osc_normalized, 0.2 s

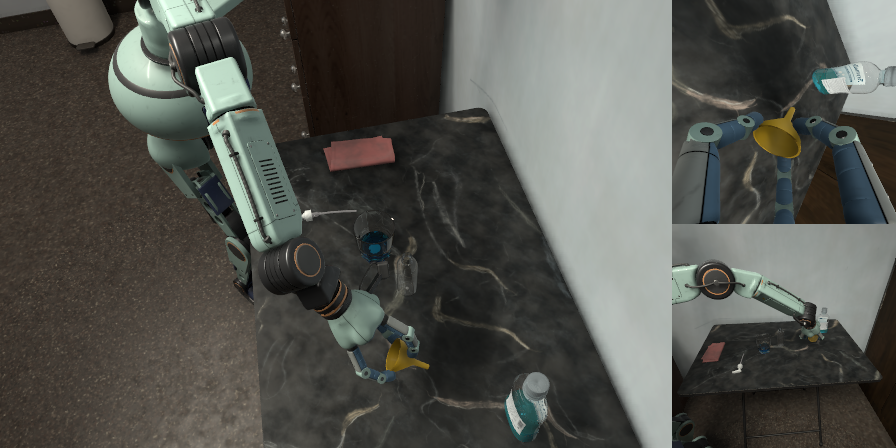R 723 -296 812, 62 17 -77, 69 -59 43, 45, tips 0 -35 147, 18 10 146, -31 18 147. Camera 938 -611 1692, -42 43 -80, 80 59 -10

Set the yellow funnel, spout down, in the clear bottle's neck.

[-0.005, -0.001, 0.099, -0.132, 0.016, 0.175, 0.57, 0.000, 0.000, 0.000, 0.000, 0.000, 0.000, 0.000, 0.000, 0.000]
